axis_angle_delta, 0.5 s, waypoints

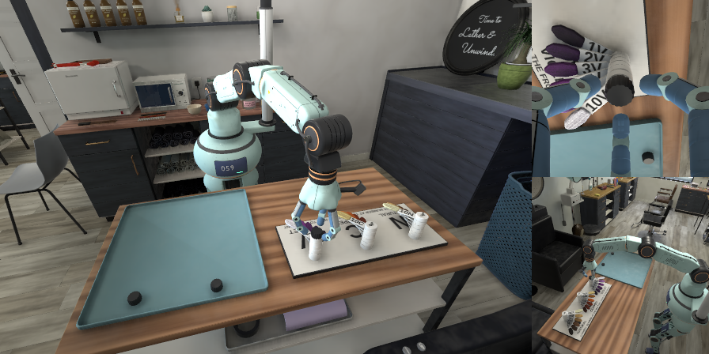R 668 168 118, 0 0 -100, 77 -64 0, 42, tips 0 -29 147, 26 14 146, -25 15 147. Base. Camera 1097 -42 567, -83 16 -53, 22 98 -3

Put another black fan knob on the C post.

position: 0.9 -5.3 1.0; rotation: -0.01 0.00 1.00 26.9; gripper: 4.2; thumb: 0.0 0.0 0.0; index: 0.0 0.0 0.0; middle: 0.0 0.0 0.0
base: 0.0 0.0 0.0
